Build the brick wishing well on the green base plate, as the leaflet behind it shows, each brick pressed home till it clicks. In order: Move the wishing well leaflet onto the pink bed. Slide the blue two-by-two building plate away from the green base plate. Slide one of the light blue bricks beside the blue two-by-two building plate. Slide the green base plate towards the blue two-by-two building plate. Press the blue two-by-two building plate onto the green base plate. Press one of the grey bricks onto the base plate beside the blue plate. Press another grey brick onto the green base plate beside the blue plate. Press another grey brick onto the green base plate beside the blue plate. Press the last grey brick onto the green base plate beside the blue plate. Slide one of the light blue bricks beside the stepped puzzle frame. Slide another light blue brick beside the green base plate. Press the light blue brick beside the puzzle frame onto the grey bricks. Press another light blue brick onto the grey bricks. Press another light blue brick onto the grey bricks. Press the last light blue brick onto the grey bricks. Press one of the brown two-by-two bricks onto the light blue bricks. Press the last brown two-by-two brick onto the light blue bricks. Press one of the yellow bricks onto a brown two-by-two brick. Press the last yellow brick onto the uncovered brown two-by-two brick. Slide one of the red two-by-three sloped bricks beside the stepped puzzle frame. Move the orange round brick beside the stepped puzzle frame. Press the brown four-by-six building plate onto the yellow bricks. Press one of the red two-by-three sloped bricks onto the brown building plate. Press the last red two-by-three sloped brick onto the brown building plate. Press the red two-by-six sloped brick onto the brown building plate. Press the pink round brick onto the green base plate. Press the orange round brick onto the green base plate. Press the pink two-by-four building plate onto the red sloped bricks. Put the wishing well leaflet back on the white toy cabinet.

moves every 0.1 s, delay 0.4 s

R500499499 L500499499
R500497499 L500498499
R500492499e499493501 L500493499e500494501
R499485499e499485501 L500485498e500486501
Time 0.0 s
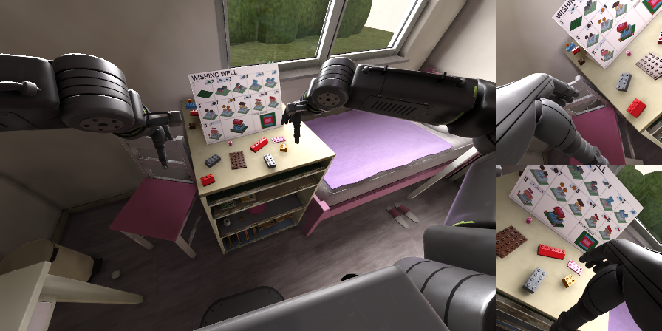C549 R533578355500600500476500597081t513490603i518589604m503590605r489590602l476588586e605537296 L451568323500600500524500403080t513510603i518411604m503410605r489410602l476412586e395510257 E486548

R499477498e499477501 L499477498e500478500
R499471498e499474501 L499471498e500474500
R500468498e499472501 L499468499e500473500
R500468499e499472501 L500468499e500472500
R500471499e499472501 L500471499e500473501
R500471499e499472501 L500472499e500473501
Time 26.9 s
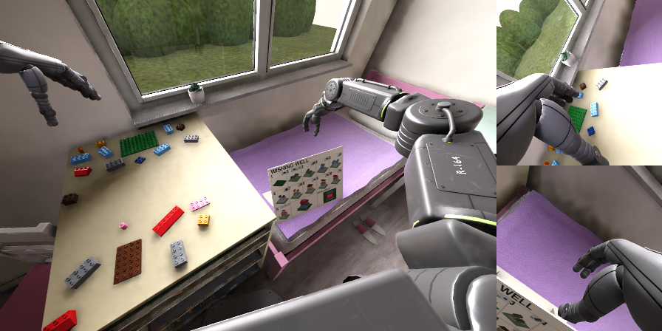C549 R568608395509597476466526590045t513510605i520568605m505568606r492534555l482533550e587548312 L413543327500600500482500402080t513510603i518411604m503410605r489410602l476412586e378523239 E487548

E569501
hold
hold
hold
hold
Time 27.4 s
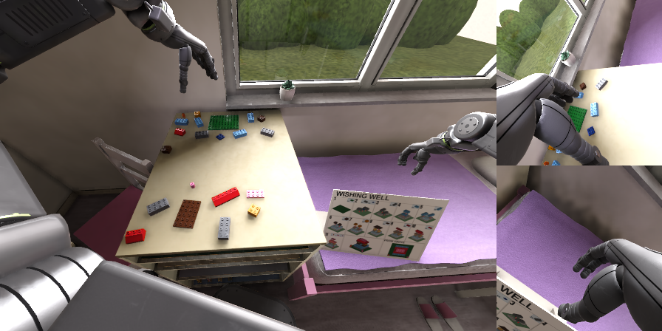C549 R643608336495597474517526595045t513510605i520568605m505568606r492534555l482533550e617548256 L476543357500600500434500425080t513510603i518411604m503410605r489410602l476412586e401523300 E518548

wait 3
Lm500502500
Li498500500m500517498r500511501l500503502
Li496500500m500540486r500539494l501520506
Li496500500m501547466r501551474l505547495
Li497500500m502533462r502540458l506551471
Lm502513472r502518461l504532461
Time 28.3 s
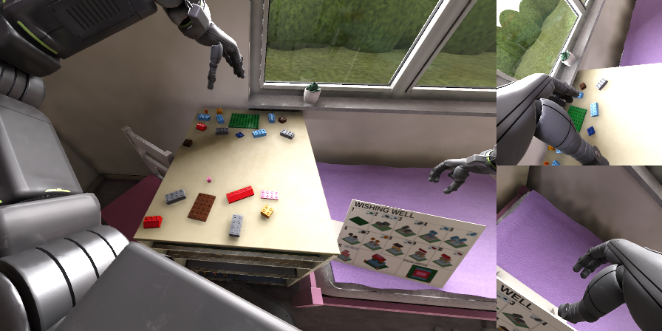C550 R651608324493597475525526593045t513510605i520568605m505568606r492534555l482533550e619548246 L487543359500600500428500430080t513510603i518411604m503411605r489410602l476412586e407523308 E523548

Lm501503488r500504479l501509473
Lr501501493l500499487
Lr500500498l500499496
Rt500499500i500502500m500499499 Ll500499497
Rt500494501i498508501m500487493 Lr500500499
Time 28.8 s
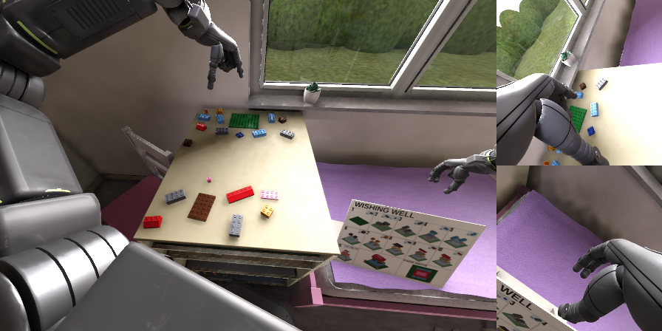C550 R651608323493597475525526593045t513510605i520568605m505568606r492534555l482533550e619548246 L487543359500600500428500430061t513510603i513411604m505462570r491465569l482466571e407523308 E523548

Rt500487500i495515500m499473478
Rt500483499i495518499m500474467
Rt500486498i497513498m498485469
Rm501494479
Ri497502499
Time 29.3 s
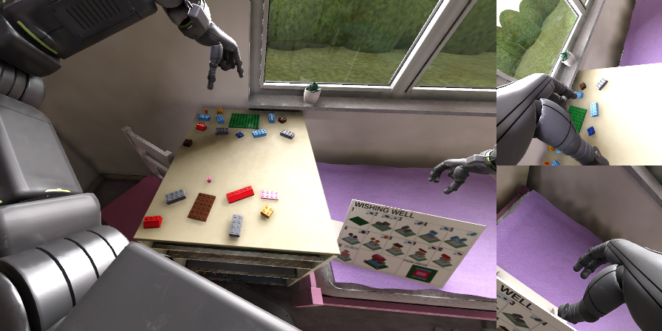C550 R651608323493597475525526593047t513508605i520570606m505564604r492534555l482533550e619548246 L487543359500600500428500430060t513511603i513411604m505464563r492466556l482467551e407523308 E523548

Rm501499495
Rt500499500
R499499499m500500499 L500501499
Re499504501 L500505499e501505501
R499498499e499507501 L499510499e501511501
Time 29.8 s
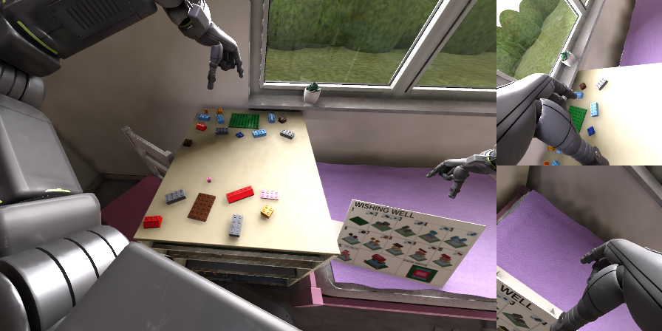C550 R651608323493597475525526593060t513490603i515589604m505537564r492534555l482533550e619548246 L487543359500600500428500430060t513511603i513411604m505464563r492466556l482467550e407523308 E523548

Re499510500 L499515499e501517501
R499498499e499512501 L499518499e502520501
Re499513501 L499520499e502521501
R499499499e498513501 L499520499e501521501
Re498512502 L500518499e501518501
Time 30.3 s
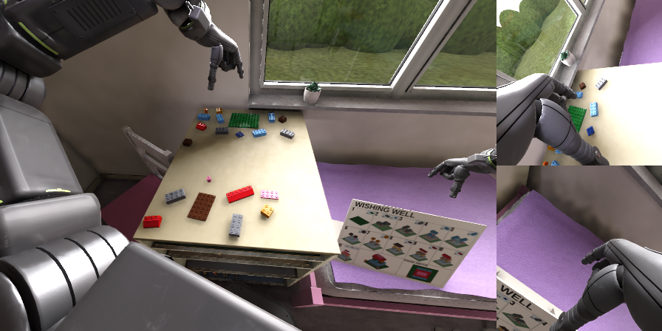C550 R651607324493597475525526593061t513490603i513589604m505537562r492534555l482533550e619547245 L487543359500600500428500430060t513511603i513411604m505464563r492466556l482467550e407523309 E523548

R499500499e498510502 L500514499e501514501
L500508499e502509501
Le501504501
hold
hold
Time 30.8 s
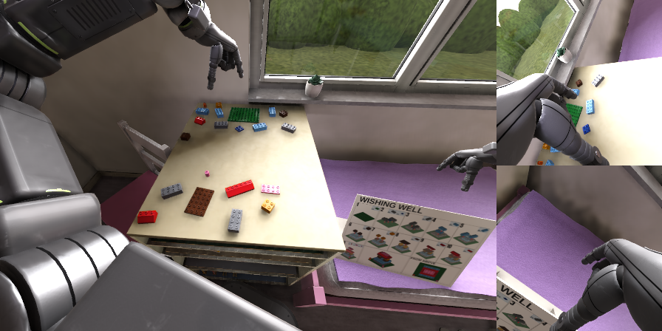C550 R651598324493597475525526593061t513490603i513589604m505537562r492534555l482533550e619543245 L487543359500600500428500430060t513511603i513411604m505464563r492466556l482467550e407523309 E523548

hold
R501499498501501500500i500498501 L499500499
R506496492502505500500t500506501i500490498
R514493485503511499500t500509500i500484491
R521493478505519498500t500512495i500486488
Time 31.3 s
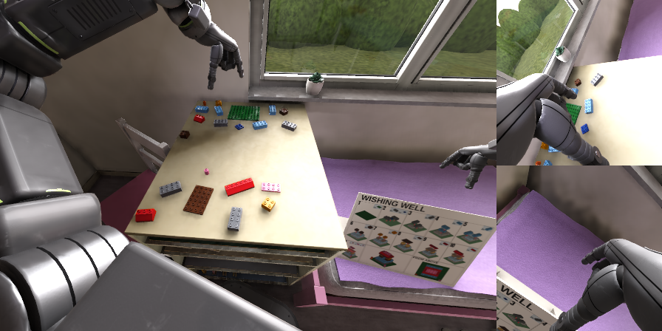C550 R651596324493597475525526593061t513490603i513589604m505537562r492534555l482533550e619543245 L487543359500600500428500430060t513511603i513411604m505464563r492466556l482467550e407523309 E523548

R525494474506527497500t500513488i500497494
R525499474507531496500t500509491i500500499
R523501475507533495500t500503500i500495498m500500499r500500499l500500499e507495474
R522505477507534494500t500498501i500498497m500500501r499500500l500500499e505497477
R521508477507534493500t500500499i500500501m500500501e505502481
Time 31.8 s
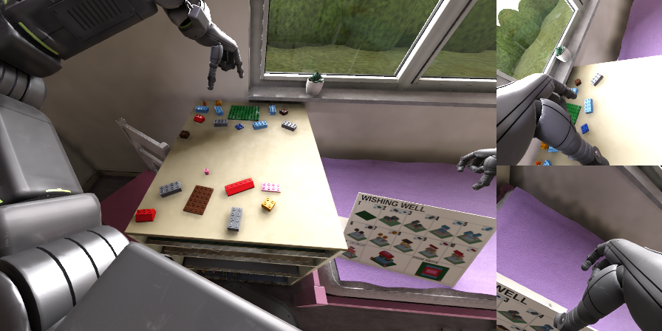C550 R656594319491598480539522589040t513501602i513571595m505537562r492534555l482533550e621542240 L487543359500600500428500430060t513511603i513411604m505464563r492466556l482467550e407523309 E523548

R520512478506534493500t500506497i500497502m500500499r500500499l500500499
R519516479505533492500t500512497i501491500m500500497r500500498l500500498
R517520482504529493500t500512498i501489498l501500498
R513521486503523494500i501493498m500500497r500500498l501500498e501511501
R508515491502514496500t500492500i499507498m500500502r500500502l500500502e501510502
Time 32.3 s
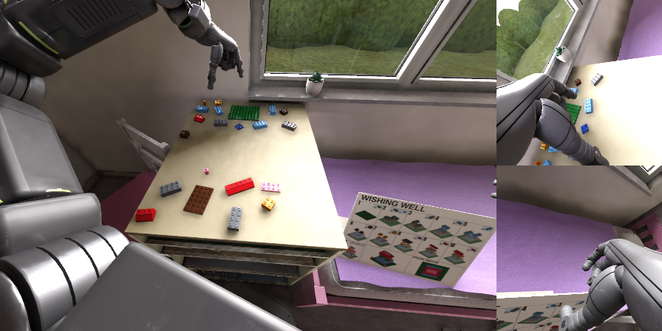C550 R667596309493600494579509561034t513507596i513571595m505537563r491534555l482533550e624540227 L487543359500600500428500430060t513511603i513411604m505464563r492466556l482467550e407523309 E523548

Rt500490498i499510499r500500502e501508502
hold
Rt500496499i500504500r500500501
Rt500498500
hold
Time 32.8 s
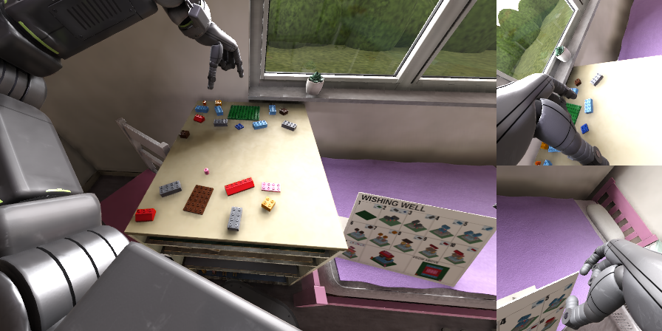C550 R673604303501600501595499530024t513514594i513564593m505537560r492534554l482533549e625544225 L487543359500600500428500430060t513511603i513411604m505464563r492466556l482467550e407523309 E523548

B500500504
B500500512
B500500522
B500500531
B500500539
B500500547
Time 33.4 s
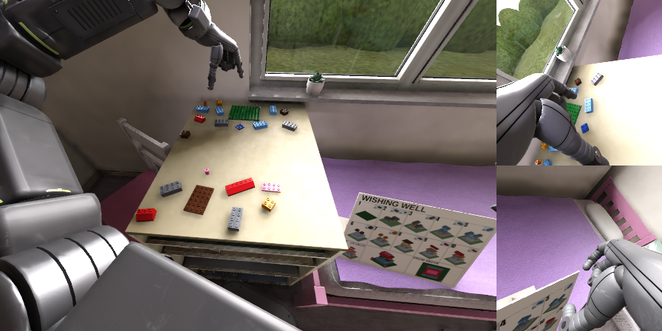C550 R673604303501600501596499529033t513508592i513571592m505537562r492534555l482533550e625545224 L487543359500600500428500430060t513511603i513411604m505464563r492466556l482467550e407523309 E523548

B499500554
B499500560
B499499566
B500499572
B500500577
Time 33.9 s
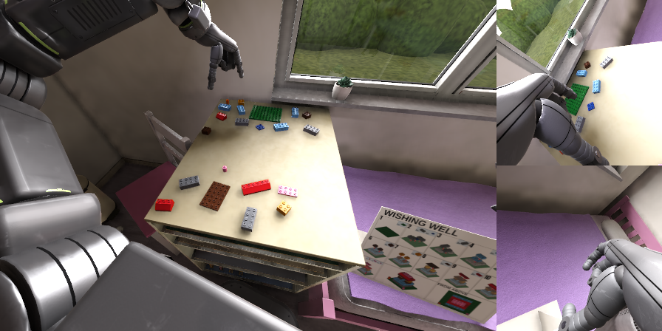C550 R673604303501600501596499529033t513508592i513571592m505537562r492534555l482533550e625545222 L487543359500600500428500430060t513511603i513411604m505464563r492466556l482467550e409523311 E523548

B500500580
B499500582
B499500583
B500500584
B500499583
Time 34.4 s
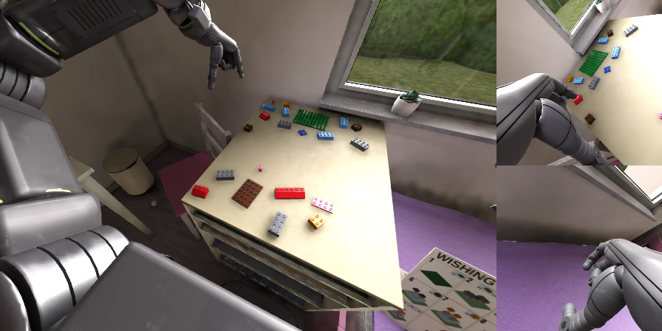C550 R673604303501600501596499529033t513508592i513571592m505537562r492534555l482533550e625545221 L487543359500600500428500430060t513511603i513411604m505464563r492466556l482467550e410523311 E523548

B499499582
B499500579
B500500576
B500500572
B499500567
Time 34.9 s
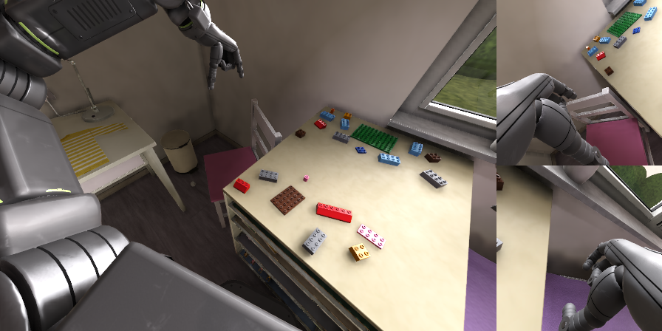C550 R673604303501600500596499529033t513508592i513571592m505537562r492534555l482533550e625545221 L487543359500600500428500430060t513511603i513411604m505464563r492466556l482467550e410523311 E523548

B499500560
B500499553
B500499546
R500500499 B500500539
B500500530
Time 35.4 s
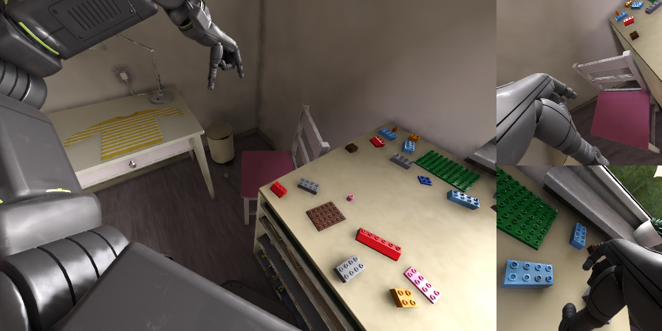C550 R673604303501600500596499529033t513508592i513571592m505537562r492534555l482533550e625545222 L487543359500600500428500430060t513511603i513411604m505464563r492466556l482467550e409523311 E523548

B500500521
B500500512
hold
hold
hold
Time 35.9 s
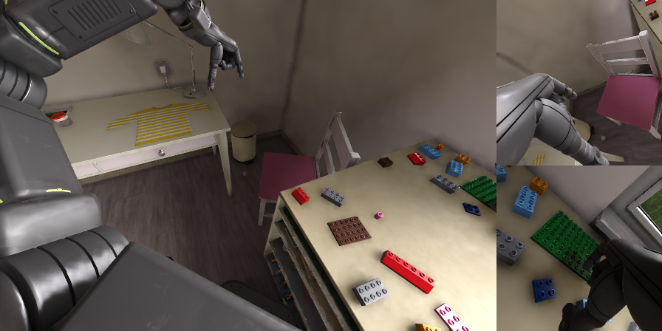C550 R673604303501600500596499529033t513508592i513571592m505537562r492534555l482533550e625545224 L487543359500600500428500430060t513511603i513411604m505464563r492466556l482467550e408523309 E523548

hold
hold
R499507500
R499515501
R499523501
R500525501
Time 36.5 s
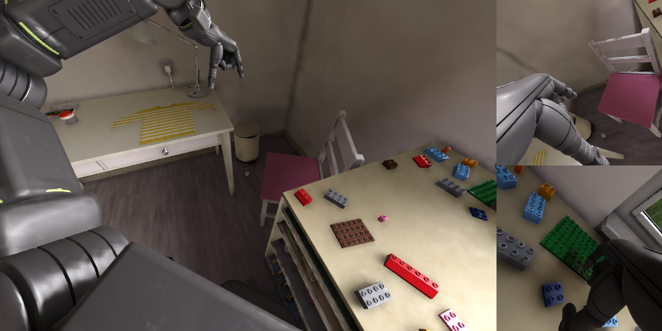C550 R673604303501600501596499529033t513508592i513571592m505537562r492534555l482533550e625545225 L487543359500600500428500430060t513511603i513411604m505464563r492466556l482467550e407523309 E523548

R500519500
hold
hold
hold
hold
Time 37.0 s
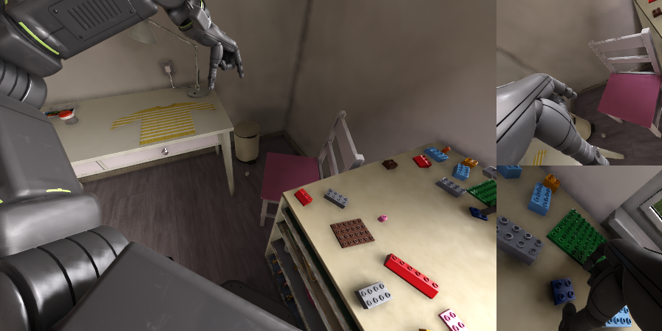C550 R673611303501600501596499529033t513508592i513571592m505537562r492534555l482533550e625547227 L487543359500600500428500430060t513511603i513411604m505464563r492466556l482467550e407523309 E523548

R500505500t500505498i500495499
R501511501500501501500
R501512501
R500509500t501505500i501495500
R499505499i501495500
R499503499i501495500
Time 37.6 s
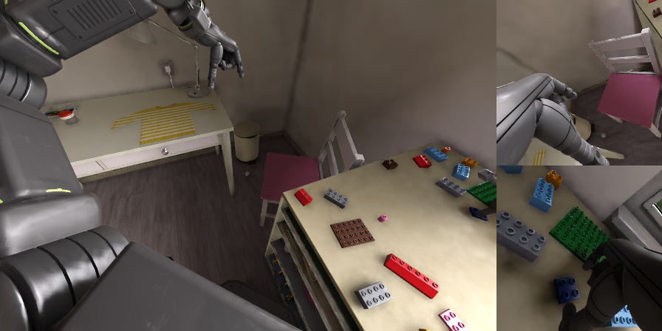C550 R673614304501600501596499529032t513509592i513570592m505537562r492534555l482533550e625549227 L487543359500600500428500430060t513511603i513411604m505464563r492466556l482467550e407523309 E523548

Rt500502500i500495500
Ri500495500
Rt500502500i500495500
Rt499498500i500497500
Rt500503499i500498499
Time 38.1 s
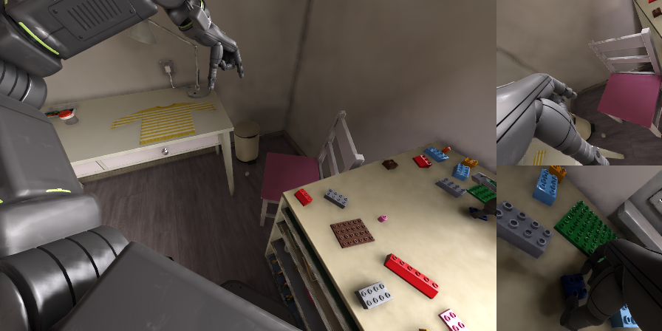C550 R674618304500600500596500528021t514516591i514562592m505537562r492534555l482533550e625550229 L487543359500600500428500430060t513511603i513411604m505464563r492466556l482467550e407523309 E523548

R499499498t500505498i500497498m500500498r500500498l500500498
R494494495500498500500t501506499i501496499m500500497
R488489489500494500500i501495499r500500497
R478488480500485500500i501494498m500500497l501501498
R468490471500476500500t500506498i501493497r500500498
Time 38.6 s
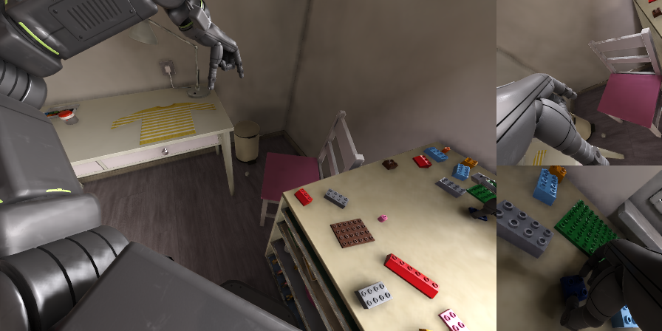C550 R674618304500600501596500528018t513516591i514557592m505537562r492534555l482533550e625550229 L487543359500600500428500430060t513511603i513411604m505464563r492466556l482467550e407523309 E523548

R462495466500469500500t500507498i501492497m500500497r500500498l501501498
R461500466500467500500i501491497r500500498l500500498
R466505471500472500500t501508497m500500498r500500498l500500498
R472508477500480501500t501509496i502490496m500500498r500501498
R483508486500489501500
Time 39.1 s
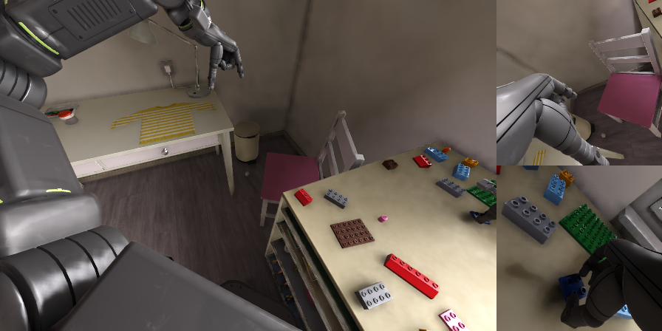C550 R667615298501600500591499542016t514518591i514558592m505537558r492534552l482534547e626549217 L487543359500600500428500430060t513511603i513411604m505464563r492466556l482467550e407523309 E523548

R491507492500495501500m500501498r500501498l500501499
R497504497t500506498i501492497
Rt500504498i500494498r500501499l500501499
Rt500505498
Rt500506497i501492497
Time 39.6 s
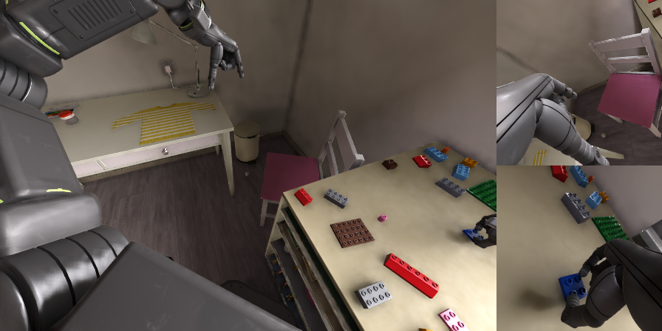C549 R654617287501600501570499572016t514519591i514558592m505537555r492534549l482534545e625553198 L487543359500600500428500430060t513511603i513411604m505464563r492466556l482467550e407523309 E523548

Rt500507497r500501499
Rt500506498i501493498
R500500499t500502499i500498499r499500500
R500497499t500499500i500501500r500499501
R504490499500498500500t500498500
R509483498500495500500t500497500i500502500
R522478496499487500500t499494500i499507500m500499503r500500502l500500501
R533478494499478500500t499491501i499512500m500499506r500500503l501498503
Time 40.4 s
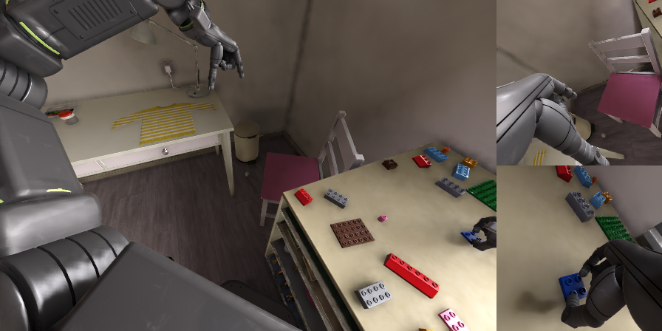C549 R654618287500600501569499573017t514519591i514558592m505538553r492536547l482535543e625553198 L487543359500600500428500430060t513511603i513411604m505464563r492466556l482467550e407523309 E523548

R541483493500471500500m500499506r500499503
R544489493501467500500m500500505r500498503l500499502e503494518
R546494493501466500500m500500503r500498503l500500501e505495532
R546498493501467499500m500500502l500500501e506497544
R541502495502473499500r500500502l500500501
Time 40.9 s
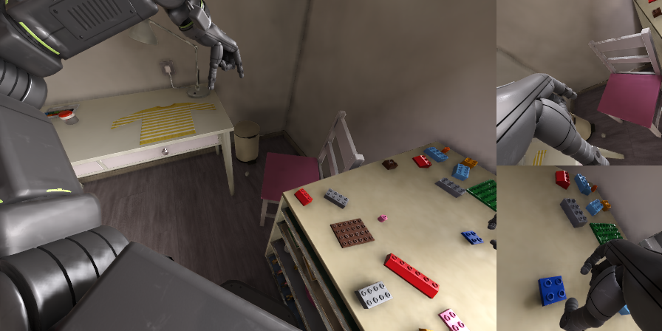C549 R658613286500600500562500579024t513514591i514563592m505537555r492535549l482535544e625552196 L487543359500600500428500430060t513511603i513411604m505464563r492466556l482467550e407523309 E523548

R532504497502481498500m500500501l500500501
R519504498502489499500l500500501
Rr500501501l500500501
Rl500499502
Rl500500501
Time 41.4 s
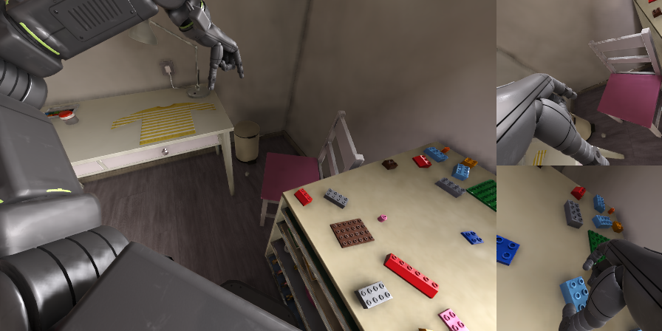C549 R678610283499600499519501598033t513508592i513571592m505537562r492533554l482533547e626551209 L487543359500600500428500430060t513511603i513411604m505464563r492466556l482467550e407523309 E523548

Rl500500501
Rt500503498i500497499
R499503499499500499500t500505498i500495499
R499508499i500495500
R498509499t501505499i501495500
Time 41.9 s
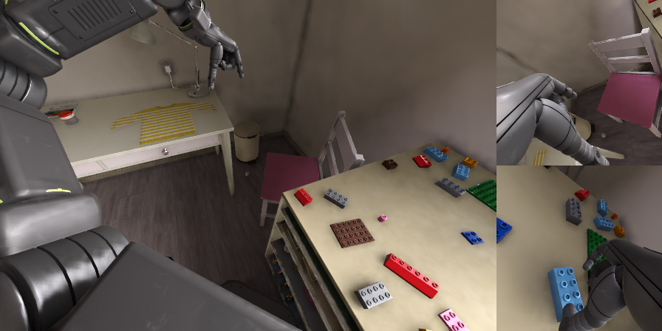C549 R684611282499600501505499600033t513508592i513571592m505537562r492534555l482533549e626554217 L487543359500600500428500430060t513511603i513411604m505464563r492466556l482467550e407523309 E523548

R499508499t501505500i501495500
R499505499i501495500
R499503499i500495500
Ri500495500
Rt500502500i500495500
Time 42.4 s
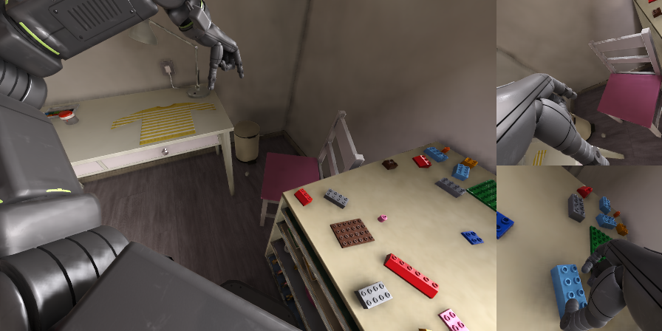C549 R684614282500600500505500600024t513514590i514564591m505537562r492534555l482533550e626554217 L487543359500600500428500430060t513511603i513411604m505464563r492466556l482467550e407523309 E523548

Rt500503500i500498500
Rt500501500
Rt500504499i501496498m500500498r500500499l501500499
R498499499t500503499m500500497r500500498l501500498
R493494497t500504499i501494499r500500497
R486489493m500500497l500500498
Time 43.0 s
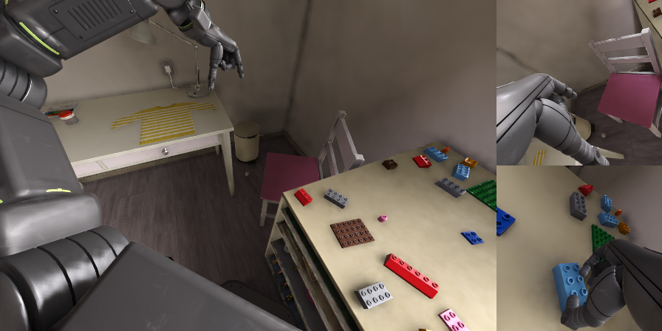C549 R684615282500600500505500600017t514518591i514558592m505537562r492534555l482533550e626555218 L487543359500600500428500430060t513511603i513411604m505464563r492466556l482467550e407523309 E523548

R472487486i501494498r500500498
R458489480t501505498i501494497m500500498r500501498l500501499
R448495476
R447500475t500507497i501492496m500500498r499501498l500501498
R455505479
R466507484
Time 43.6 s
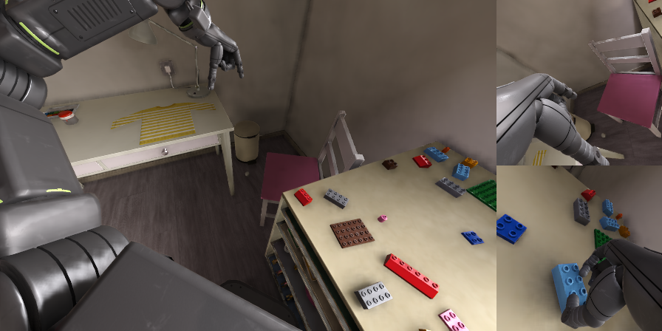C550 R680613280501600500505500600016t514518591i514558592m505537558r492534552l482533547e626553210 L487543359500600500428500430060t513511603i513411604m505464563r492466556l482467550e407523309 E523548

R479508490t500508497i502490496m500500498r500501498l500501498
R490506495
R496503498
Rm500501498r500501499
hold
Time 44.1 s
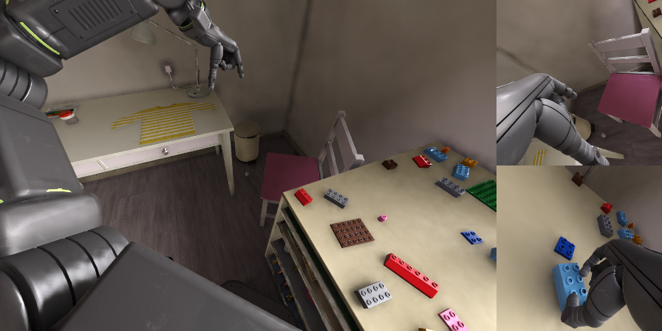C549 R660614271501600500505500600016t514519591i514558592m505537556r491535550l482534545e622555187 L487543359500600500428500430060t513511603i513411604m505464563r492466556l482467550e407523309 E523548

hold
R499499500t500504498i500495498
R500497500500501500500t501500500i500499500m500499501
R501489502500503499500t500499500i500501500
R503481505498506499500t499498500i500502500
R507476512495515499500t499497500i500503500
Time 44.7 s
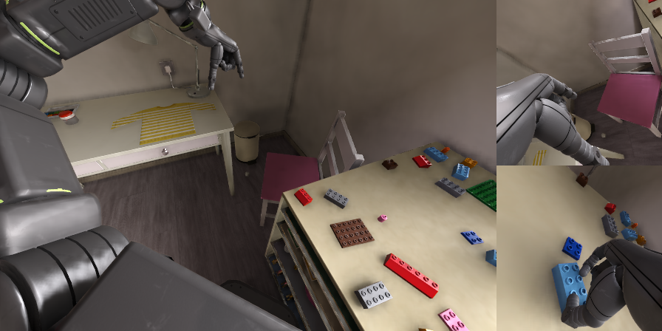C549 R659615270500600500505500600017t514519591i515558592m505538553r492537548l482535543e621555185 L487543359500600500428500430060t513511603i513411604m505464563r492466556l482467550e407523309 E523548

R510477519492524499500i499505500m500500504r500500502l501498502
R513481523491530499500m500500505r500498505l500499502
R514486524490532499500t500500499m500500505r500499503l500499504
R514490524490533500500m500500505r500498505e509487541
R515493524489533501500e507485547
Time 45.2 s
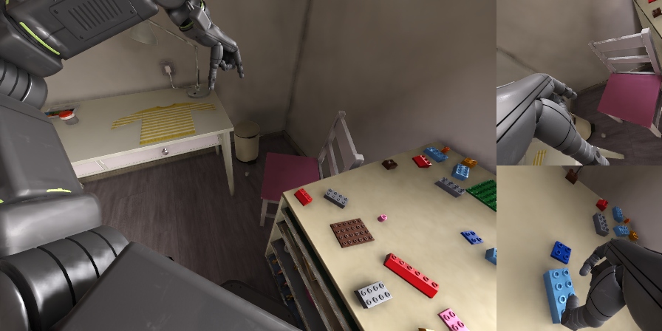C549 R660609273501600496516503599020t513516591i514560592m505537554r492537548l482535543e622555187 L487543359500600500428500430060t513511603i513411604m505464563r492466556l482467550e407523309 E523548

R516496524490533502500l500500501e506484554
R516500525490532503500m500500501r500500502l500500501
R516503524491529503500l500500501
R514506522493524503500l501499502
R509505514496515501500
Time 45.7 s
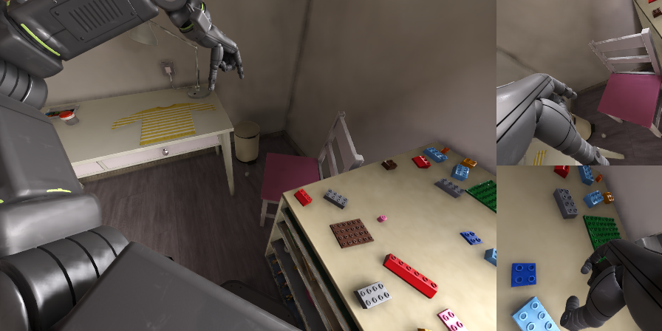C549 R666605282495598483555516582022t513516590i513564592m505536561r492534554l482534547e625551201 L487543359500600500428500430060t513511603i513411604m505464563r492466556l482467550e407524309 E523548

R504502507
hold
hold
hold
hold
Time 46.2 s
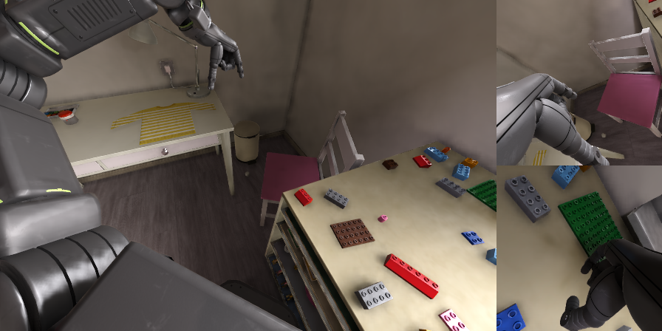C550 R672606291482595476581528551022t513516590i513564592m505536562r492534556l482533550e625547223 L487543359500600500428500430060t513511603i513411604m505464563r492466556l482467550e407523309 E523548

Rt510505503i500508503m500500505r500500501
Rt531521501i501523506m499508526r500500514l500499503
Rt541538492i504543499m497544543r497522540l497506525
Rt533551478i506543490m498581525r494566538l490535537
Rt507552470i507531484m500579499r494582513l482564521
Rt491538476i506514489r497565487l486563497
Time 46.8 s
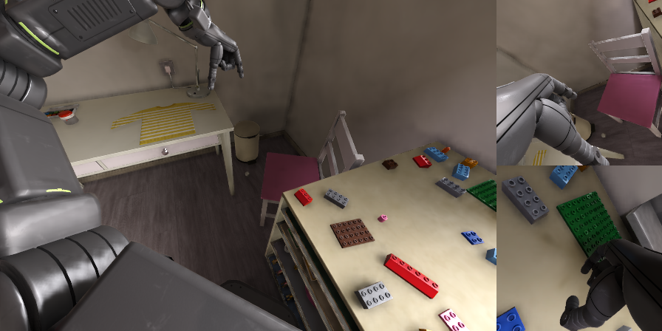C550 R673606292482595476582528550022t515517591i513565593m505536563r492534556l482533550e625547224 L487543359500600500428500430060t513511603i513411604m505464563r492466556l482467550e407523309 E523548

Rt491519487i504506494l495538485
Rt492507496i502503497m500507493r500510491l501510493
R499501499t495501501m500505495l501504496
R499508499t496501501r500502497
R500516499r500500499
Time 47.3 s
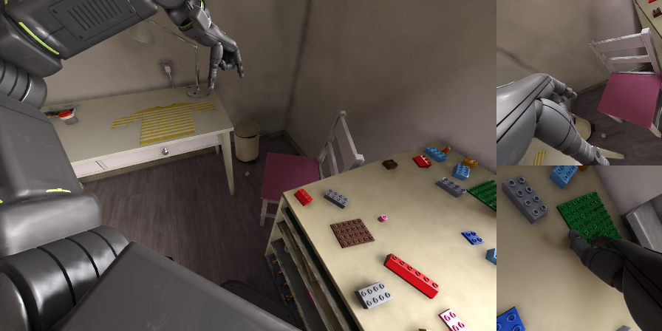C550 R673606292482595476582528550026t555580566i521618584m504621593r485612591l466589583e625547224 L487543359500600500428500430060t513511603i513411604m505464563r492466556l482467550e407523309 E523548

R500521499
R500521500501500500500r500499500
R499514500r500499500
R498506498r500503496
R492502493
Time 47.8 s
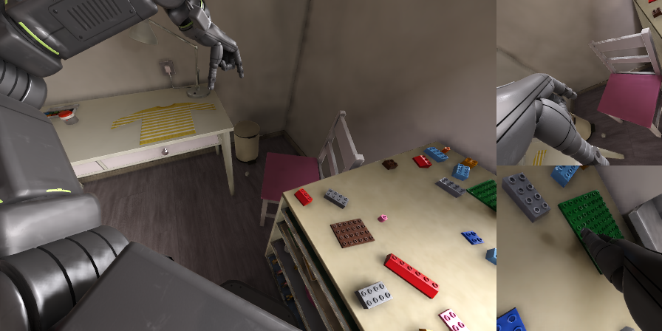C550 R673608292482595476582528550025t547587563i523621581m504628586r486620584l467603572e625547225 L487543359500600500428500430060t513511603i513411604m505464563r492466556l482467550e407523309 E523548

R486501486
R479501480r499503496
R474500475
R472500474
R471500473m500497504
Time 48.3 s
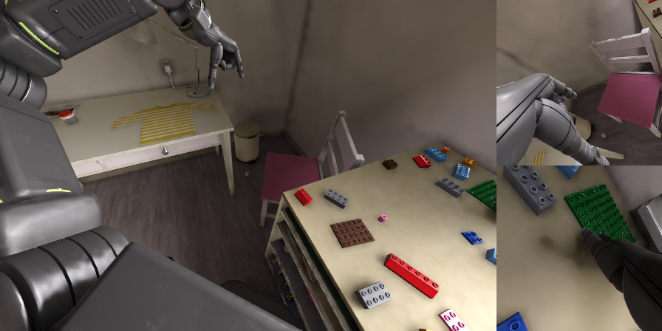C550 R672614291483596477582527550026t546587563i523621581m504630584r486619586l467603572e626550224 L487543359500600500428500430060t513511603i513411604m505464563r492466556l482467550e407523309 E523548

R471500473
R471499473m500496505
R474500475
R477499479m500496505
R485498486m500496505
